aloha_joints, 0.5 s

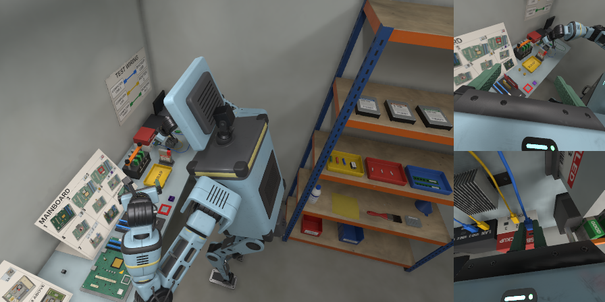R joints 99 44 -88 102 52 -66 59, 600 -205 82, 52 7 -85, -12 99 1, 15. L joints 43 64 42 140 -63 89 11, 310 292 406, 56 -66 -50, -76 -65 2, 110. Torso joints 440. Base. Camera -142 709 1174, 21 -67 -72, -94 -35 5
[0.746, 1.109, 0.736, 2.451, -1.108, 1.549, 0.192, 1.00, 1.727, 0.775, -1.535, 1.787, 0.905, -1.146, 1.023, 0.13, 0.440, 0.000, 0.000, 0.000]

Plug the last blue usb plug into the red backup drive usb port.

[0.745, 1.108, 0.736, 2.450, -1.108, 1.549, 0.191, 1.00, 1.729, 0.766, -1.531, 1.764, 0.901, -1.137, 1.007, 0.00, 0.440, 0.000, 0.000, 0.000]
